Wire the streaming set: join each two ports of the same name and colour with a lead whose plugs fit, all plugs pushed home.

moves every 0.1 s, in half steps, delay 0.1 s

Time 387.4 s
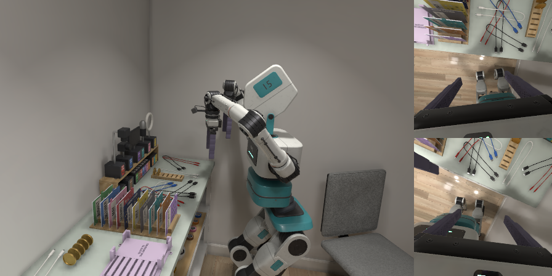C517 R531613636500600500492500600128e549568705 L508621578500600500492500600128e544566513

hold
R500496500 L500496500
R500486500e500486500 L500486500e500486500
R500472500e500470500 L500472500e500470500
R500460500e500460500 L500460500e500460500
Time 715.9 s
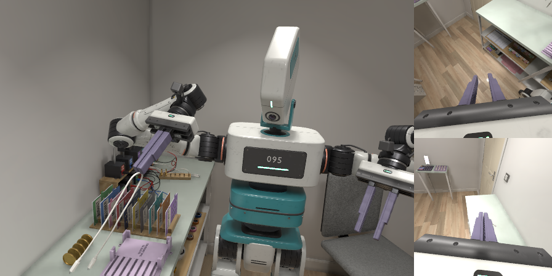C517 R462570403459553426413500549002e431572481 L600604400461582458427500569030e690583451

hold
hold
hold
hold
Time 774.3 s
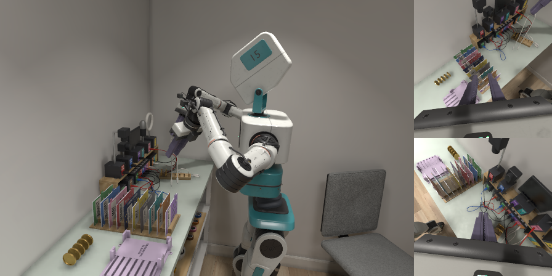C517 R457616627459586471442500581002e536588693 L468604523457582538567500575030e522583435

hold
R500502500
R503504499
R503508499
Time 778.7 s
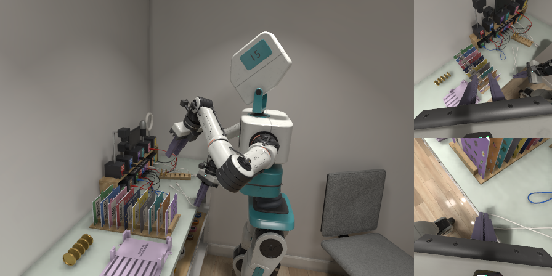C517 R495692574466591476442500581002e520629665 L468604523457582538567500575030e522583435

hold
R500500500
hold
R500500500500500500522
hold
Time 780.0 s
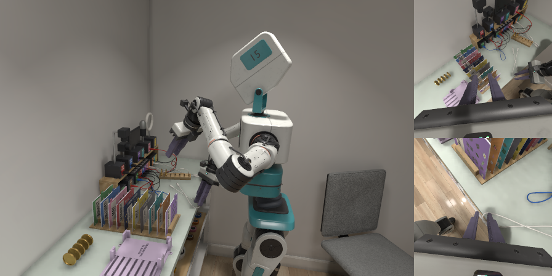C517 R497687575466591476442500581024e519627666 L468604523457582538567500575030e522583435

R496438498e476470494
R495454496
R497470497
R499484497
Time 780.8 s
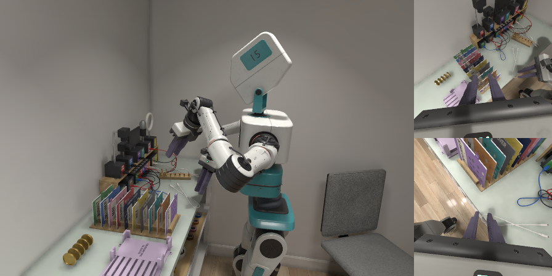C517 R496672574466591476442500581024e514620665 L468604523457582538567500575030e522583435

hold
R501498509500494500500
R501498518501488498500
R503496529503480497500
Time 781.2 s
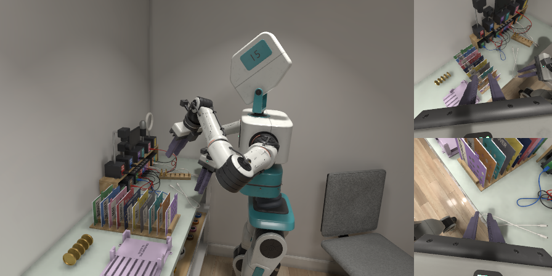C517 R496672576467591475439500580024e514620666 L468604523457582538567500575030e522583435

R502496540504472495500
R504496547505466493500
R505496550507464494497
R505494550506464496500
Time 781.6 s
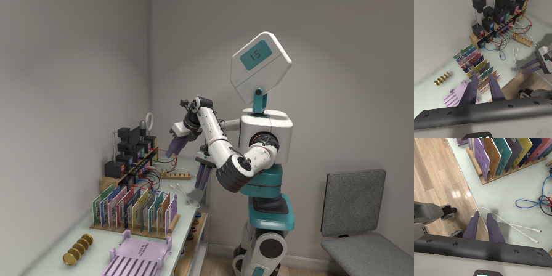C517 R497671585476593472423500564024e521614677 L468604523457582538567500575030e522583435

R503494549506466496500
R503496549505466498500
R503496549505464498500
R505496550503464497500
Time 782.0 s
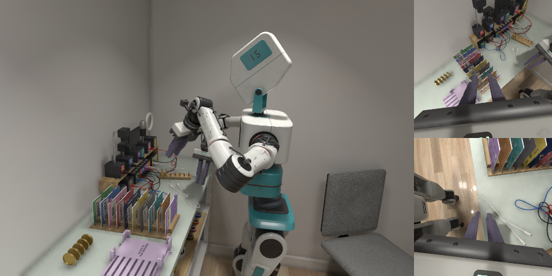C517 R498670596486594470409499542021e529607686 L468604523457582538567500575030e522583435

R505496550503464499500
R504498552504464500500
R504498552503464499500
R501498553503464499500
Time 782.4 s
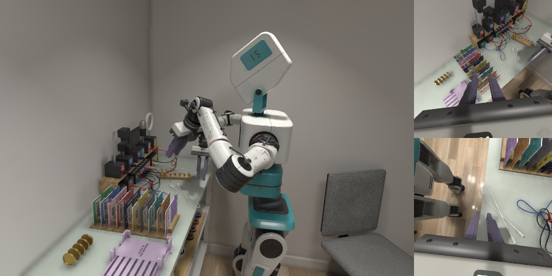C517 R499669607495595470401500516021e538602692 L468604523457582538567500575030e522583435

R502498551502464501500e527482514
R502500551500464500500
R504500552498464499500
R504500552498464499500
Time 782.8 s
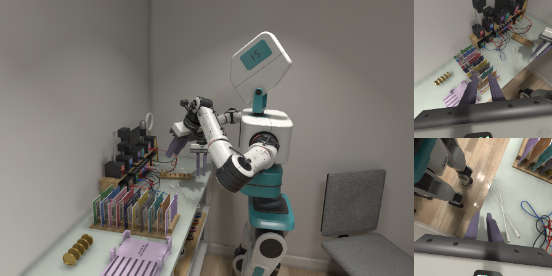C517 R499669620505595470401500485021e546599696 L468604523457582538567500575030e522583435

R504500552498464499500
R504502552496466498500
R503502549496466498500
R503504549496464498500
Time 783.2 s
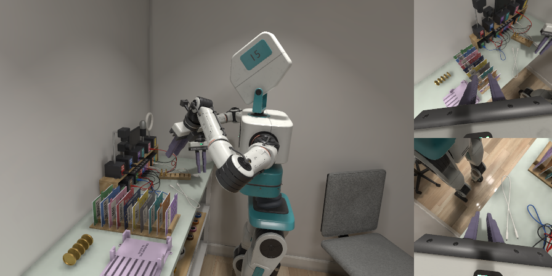C517 R500669631514594469409500460021e550598698 L468604523457582538567500575030e522583435

R505504550494464498500
R505504550493464497500
R505506550493466495500
R503508549494466493500
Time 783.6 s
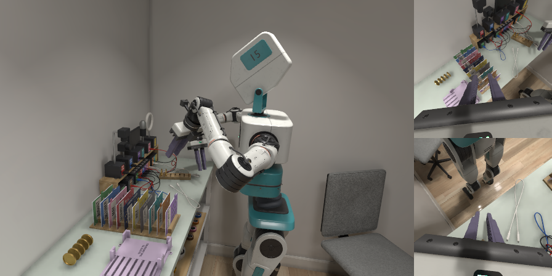C517 R501670641523592469421500439021e551598698 L468604523457582538567500575030e522583435

R503508549494466493500
R505510550494466493500
R505512548494466493500e479500493
R505514548495466491500
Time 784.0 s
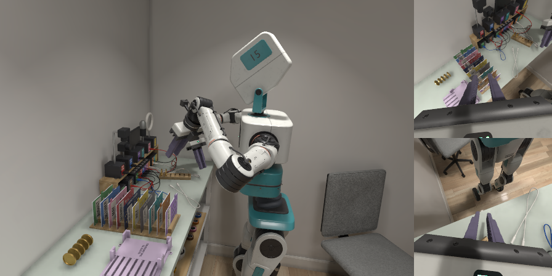C517 R502672652536589472439500421021e548599697 L468604523457582538567500575030e522583435

R504516547495466491500
R504522545496466489500
R504528545496466489500
R503540543498470490500
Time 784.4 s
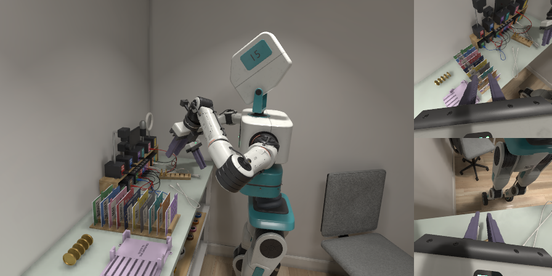C517 R503676662549585479461500408021e542601694 L468604523457582538567500575030e522583435

R503550538499476493500
R501548529500486496500
R501538518501494498500
R499520506
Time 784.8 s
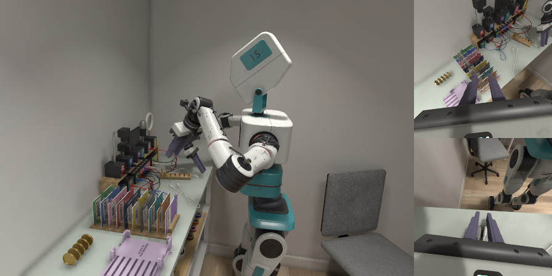C517 R504686669556582486475500403021e536605691 L468604523457582538567500575030e522583435

R499506502
hold
hold
R498502510500500500509
R497504518500502500515
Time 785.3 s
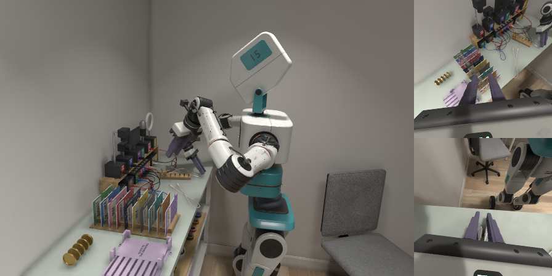C517 R503688670556582486476500403021e536607690 L468604523457582538567500575030e522583435

R498504521
R496504520499502502500
R497502512
hold
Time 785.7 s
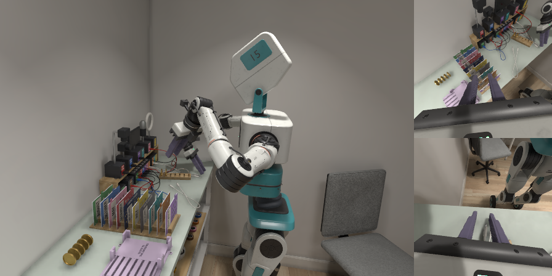C517 R503689675555582485474499403036e536607690 L468604523457582538567500575030e522583435

hold
R500500500
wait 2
R500502500
R499504502
R499506502501500498500
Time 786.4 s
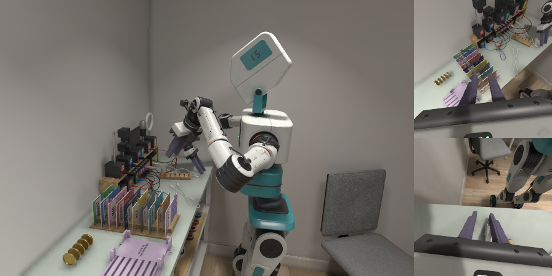C517 R503689675555582485474500403036e536607690 L468604523457582538567500575030e522583435

R498508499
R498508499
R500506500
R500506500
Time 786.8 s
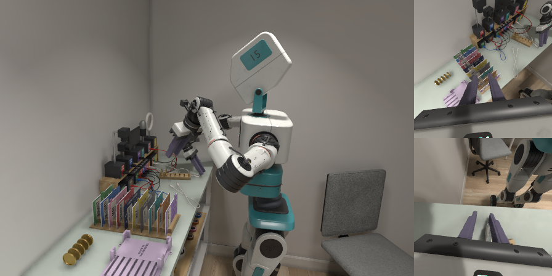C517 R502691675556582485474500403036e535608689 L468604523457582538567500575030e522583435

R500506500
R500508500
R500508500
R500506500
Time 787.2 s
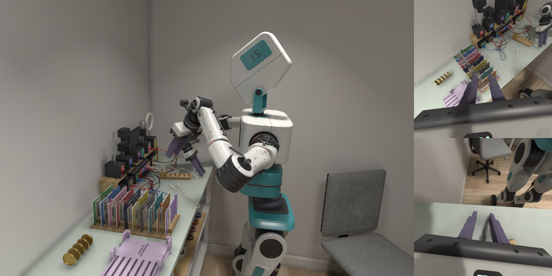C517 R502692675556582485474500403036e534608689 L468604523457582538567500575030e522583435

R500506500
R500508500
R500500500
hold
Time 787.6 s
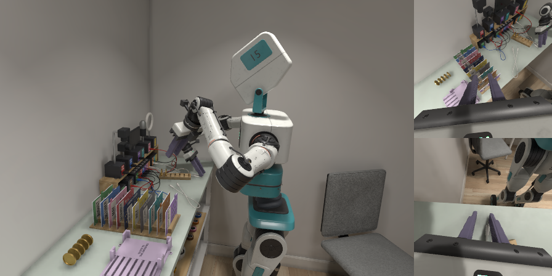C517 R502693675556582485474500403036e534609689 L468604523457582538567500575030e522583435

hold
hold
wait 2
R497500492
R496500485500502500497
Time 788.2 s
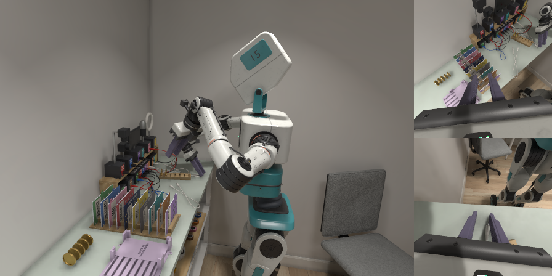C517 R502693675556582485474500403036e534609689 L468604523457582538567500575030e522583435

R495500481
R495500481500500500500
R497500488
hold
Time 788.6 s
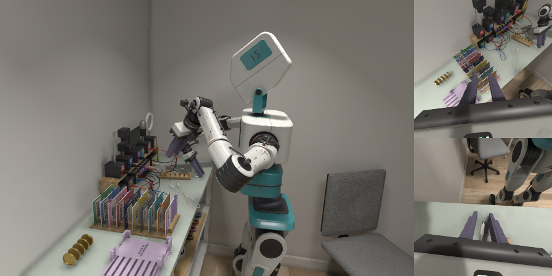C517 R501693671555582485474500404033e533609688 L468604523457582538567500575030e522583435

hold
R500500500500500500492
R498500499
hold
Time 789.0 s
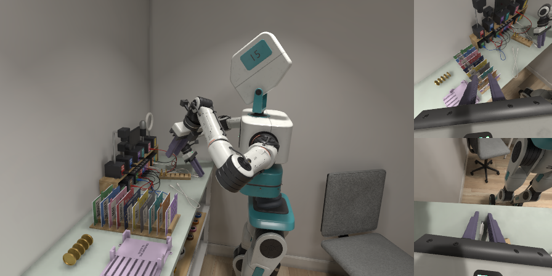C517 R501693671556582485474500404025e533609688 L468604523457582538567500575030e522583435

hold
R498500499500500500495
R496500500
R490500502
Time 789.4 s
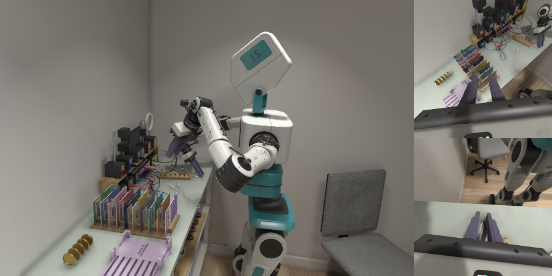C517 R501693671556582485474500404020e532609688 L468604523457582538567500575030e522583435

R481502505
R473502508
R473500508
R473500508
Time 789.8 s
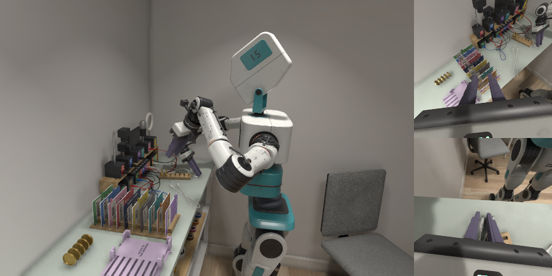C517 R496693672556582485474500404020e528610684 L468604523457582538567500575030e522583435

R475500507
R482500506
hold
hold
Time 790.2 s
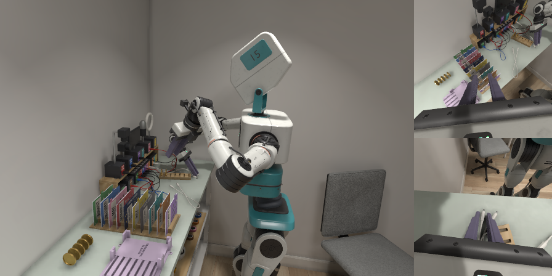C517 R492693673556582485474500404020e525611682 L468604523457582538567500575030e522583435

hold
hold
hold
hold
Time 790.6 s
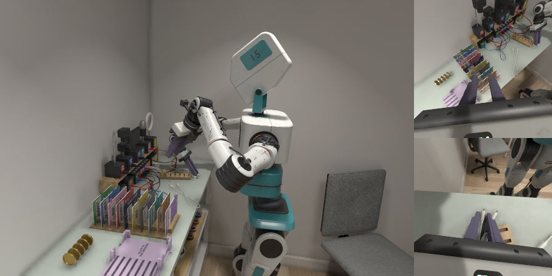C517 R492693673556582485474500403020e525611682 L468604523457582538567500575030e522583435

R500500500500500500480
hold
hold
hold
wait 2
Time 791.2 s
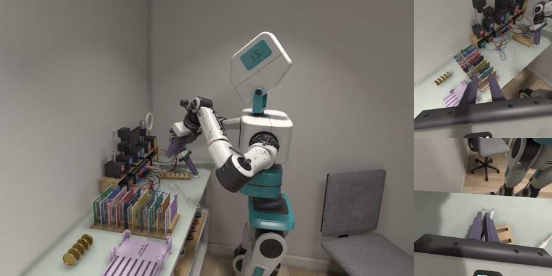C517 R492693673556582485474500403009e525611682 L468604523457582538567500575030e522583435

R500494500
R499484502
R499472506501506503500
R502462512502512505500
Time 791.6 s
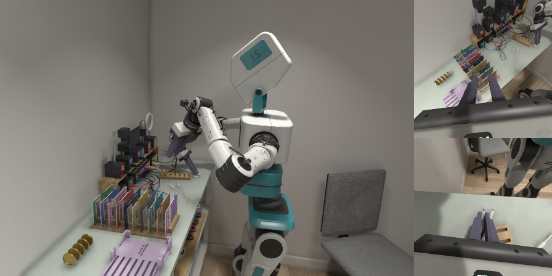C517 R492691673556582485474500403009e525610682 L468604523457582538567500575030e522583435

R502462516502520510500
R500472520503528512500
R499484522505532513500
R499492523507532514500
